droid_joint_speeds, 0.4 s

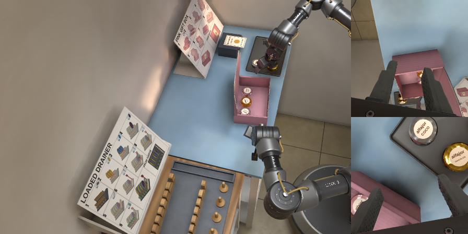R joints 110 34 -126 108 -69 -10 22, 561 -333 944, 27 -22 -94, -66 -75 -1, 78. L joints 97 39 -91 115 -60 4 66, 515 121 1018, 14 -48 -86, 96 -15 24, 36. Torso joints 737. Base. Camera 440 916 2382, 27 -49 -83, -94 -30 -13

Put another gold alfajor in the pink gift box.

[-0.09, 0.66, 0.05, -0.36, 0.06, 0.34, -0.86, 0.29, 0.01, -0.01, 0.00, -0.01, -0.01, 0.00, 0.01, 0.67, -0.003, 0.000, 0.000, 0.000]
